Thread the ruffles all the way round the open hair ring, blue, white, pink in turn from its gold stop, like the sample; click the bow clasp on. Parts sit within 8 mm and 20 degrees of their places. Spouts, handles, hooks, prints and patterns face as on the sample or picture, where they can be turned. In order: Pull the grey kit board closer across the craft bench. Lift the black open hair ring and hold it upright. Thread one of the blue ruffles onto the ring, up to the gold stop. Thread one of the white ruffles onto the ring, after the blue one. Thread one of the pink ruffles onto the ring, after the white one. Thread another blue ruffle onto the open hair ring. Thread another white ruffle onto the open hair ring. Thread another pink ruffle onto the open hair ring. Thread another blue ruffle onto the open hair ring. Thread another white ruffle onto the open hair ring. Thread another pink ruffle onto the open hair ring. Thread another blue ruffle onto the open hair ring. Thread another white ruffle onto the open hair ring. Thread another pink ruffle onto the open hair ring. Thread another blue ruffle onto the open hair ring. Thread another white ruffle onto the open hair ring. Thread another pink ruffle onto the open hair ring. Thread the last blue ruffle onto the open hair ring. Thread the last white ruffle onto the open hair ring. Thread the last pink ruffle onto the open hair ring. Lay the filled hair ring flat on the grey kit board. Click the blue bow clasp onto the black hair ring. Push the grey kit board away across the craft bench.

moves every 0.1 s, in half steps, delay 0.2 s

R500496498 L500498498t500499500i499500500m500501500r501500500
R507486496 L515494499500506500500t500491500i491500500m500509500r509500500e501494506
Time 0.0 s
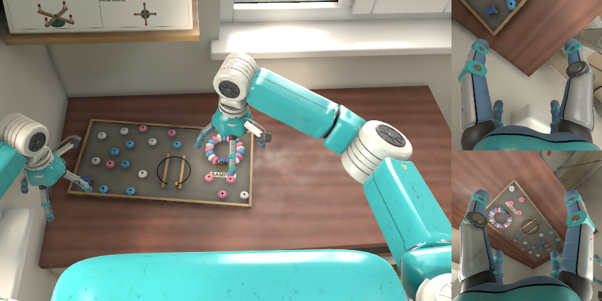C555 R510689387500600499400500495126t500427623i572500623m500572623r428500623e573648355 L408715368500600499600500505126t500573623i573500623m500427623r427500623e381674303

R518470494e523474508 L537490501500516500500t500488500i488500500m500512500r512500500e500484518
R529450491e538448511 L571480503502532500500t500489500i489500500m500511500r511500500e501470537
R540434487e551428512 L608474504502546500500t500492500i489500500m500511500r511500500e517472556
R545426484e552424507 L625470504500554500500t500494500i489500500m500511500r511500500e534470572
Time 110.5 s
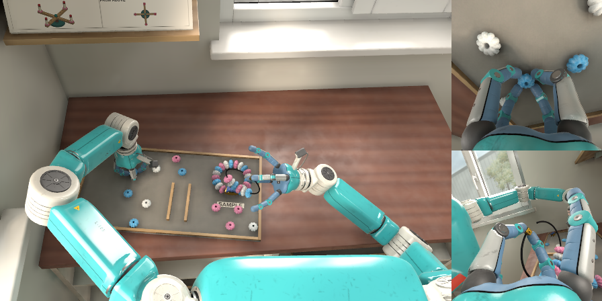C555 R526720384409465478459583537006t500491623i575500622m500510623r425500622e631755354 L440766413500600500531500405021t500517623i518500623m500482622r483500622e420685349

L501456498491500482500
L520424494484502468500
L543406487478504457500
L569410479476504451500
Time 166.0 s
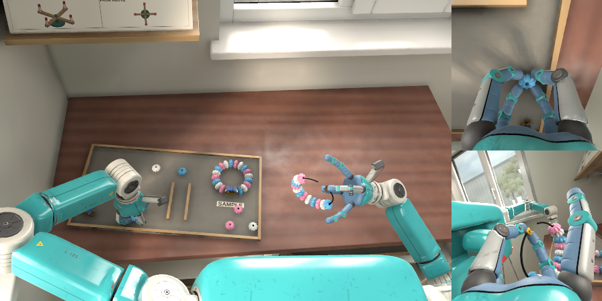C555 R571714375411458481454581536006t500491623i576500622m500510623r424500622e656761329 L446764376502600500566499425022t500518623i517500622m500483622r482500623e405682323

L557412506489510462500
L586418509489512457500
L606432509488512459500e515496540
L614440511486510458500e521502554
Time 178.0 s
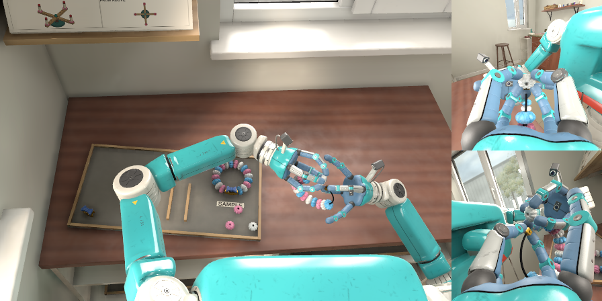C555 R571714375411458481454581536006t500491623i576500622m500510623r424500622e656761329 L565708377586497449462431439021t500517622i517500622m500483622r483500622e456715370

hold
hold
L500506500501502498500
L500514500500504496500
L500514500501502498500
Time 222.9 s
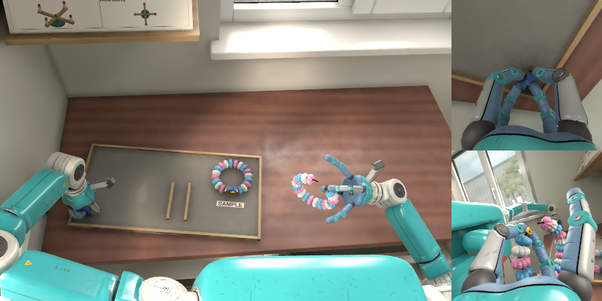C555 R571714375411458481454581536006t500491623i576500622m500510623r424500622e656761329 L413762379499600500588501453030t500521624i514500623m500478623r486500624e403682312

Lt500492497i492500495m500509497r509500494
Lt500492497
hold
Lt500494497
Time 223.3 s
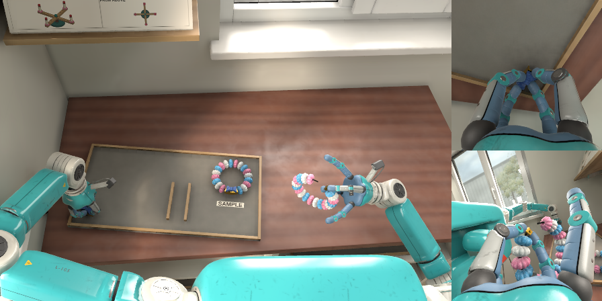C555 R571714375411458481454581536006t500491623i576500622m500510623r424500622e656761329 L413762379499600500588501453027t500519623i511500622m500479623r489500623e403682312

Lm500509496
hold
hold
R486500507509498491500 L503474499
R469504514521496479500 L510452502
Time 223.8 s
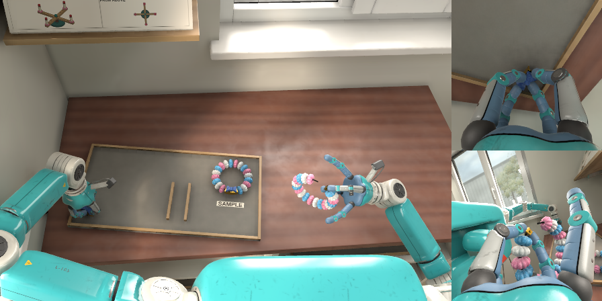C555 R571714375411458481454581536006t500491623i576500622m500510623r424500622e656761329 L413762379499600500588501453026t500519623i510500622m500479622r489500623e403682312

R447510524535494463500 L539450520
R430514532544492452500 L577460538
R421514536550492448500t500507495m500489494 L604472552
R420516536553492447500t500509495m500487493 L614482557
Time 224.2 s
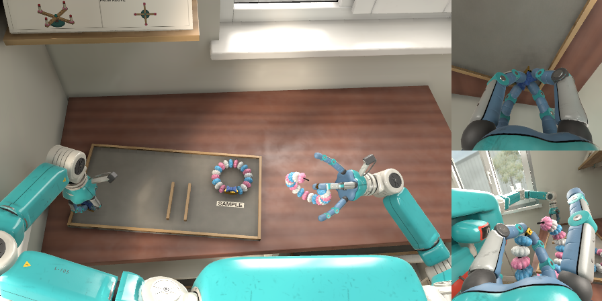C555 R564716377407475473465581547006t500491623i576500622m500510623r424500622e656755340 L416755381499600501588501453026t500519623i510500622m500479622r489500623e403680313

R420516536552490445500t500510494m500485491 L619484557
R420514536552490445500t500511493m500482489 L618484559500498500500e543516597
R419512533553492447500t500512492m500480487 L618486559
R418514530553492447500t500513492m500478486 L621486558
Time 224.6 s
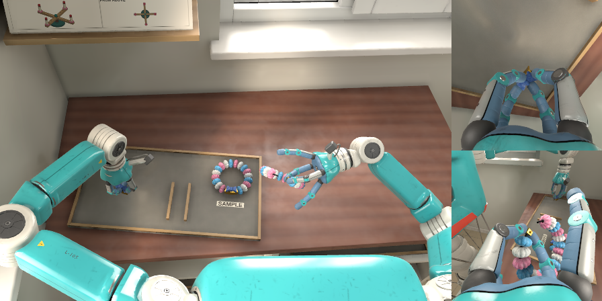C555 R545722386411531466493563577005t500492622i576500622m500510623r424500622e646729369 L444750395499600500588501453026t500519623i510500622m500479622r489500623e410686335

R418514530553492447500m500478485 L619486557501500498500
R420512529550492448500 L613484555
R437508522539494459500 L589486541
R458504514528496473500 L560490528i494500497r507500496
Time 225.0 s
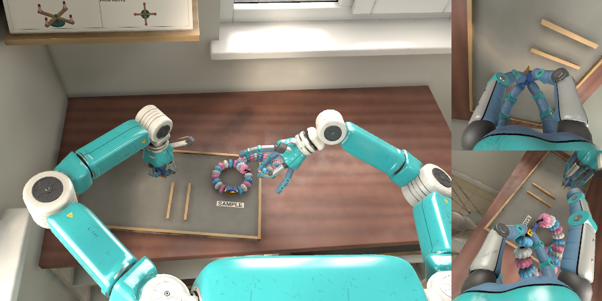C555 R529727393430569479505534594004t500492621i576500622m500510623r424500622e630712379 L466748406499600500589500454026t500519623i510500622m500479622r489500623e421689350

R480502506515498487500 L530494512
Rt500510494m500481487
Rt500505497i499500500m500487492r501500500
L498498499
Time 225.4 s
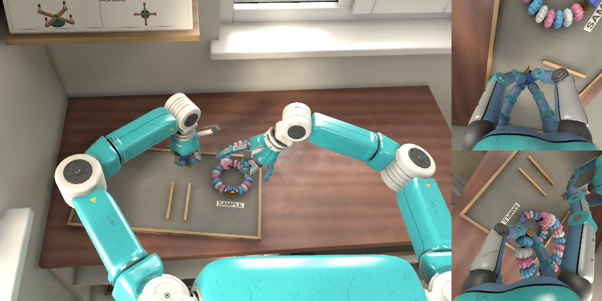C555 R520729397449586493506511599004t500492621i576500622m500510623r424500622e615700382 L480746413500600500589500454026t500519623i510500622m500479622r489500622e431690360

hold
Rm500487493 L501498498500498500500
B500500502
B499500510
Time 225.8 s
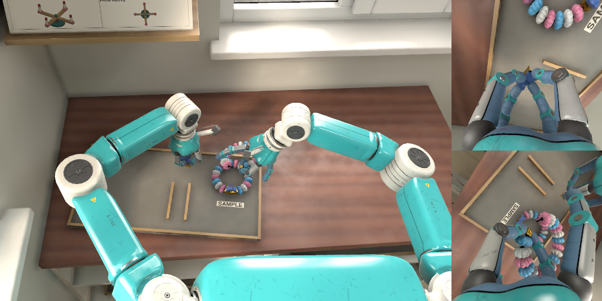C555 R520729397448585493506511599005t500491622i574500622m500510623r425500622e615700382 L480746414500600500589500454026t500519623i510500622m500479622r489500622e431690360

B497500526
R497496496 L497496496 B495500542
L496494496 B494502555
R496496498 B493503563
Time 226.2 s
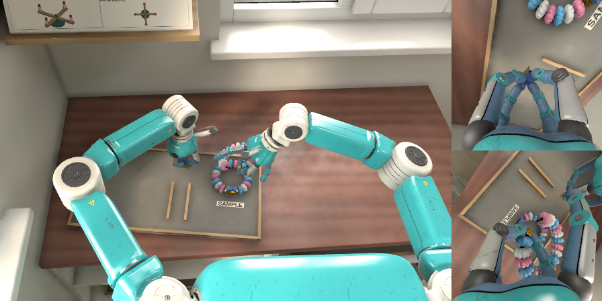C555 R517729396448585492503512599006t500492622i574500622m500511623r425500622e613700384 L477747411500600500591500458026t500519623i510500622m500479622r489500622e430690356

L498498499 B493505570
R498498499501498498500 B493507573
Lt500493497i495500497m499509496r507500497 B493510571
R500498500500500500500 B493512564
